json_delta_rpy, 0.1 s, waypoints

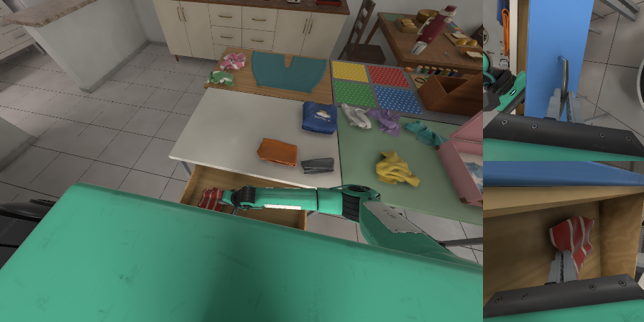R 347 164 709, 1 64 -77, 0 77 64, 2. L 199 64 719, 87 -15 -46, -46 5 -89, 12. Base. Head 12 58. Camera 121 16 1502, 52 11 -85, 21 -98 0

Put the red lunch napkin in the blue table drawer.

{"right": {"position": {"x": 0.9, "y": -5.0, "z": -1.6}, "rotation": {"roll": -0.3, "pitch": -0.2, "yaw": 0.0}, "grip": 0.00}, "left": {"position": {"x": -1.0, "y": -0.7, "z": -0.5}, "rotation": {"roll": 0.4, "pitch": 0.5, "yaw": -1.0}, "grip": 0.00}, "base": {"forward": 1.0, "left": 0.0, "turn_left": 0.0}, "head": {"pan": -0.3, "tilt": 0.0}}
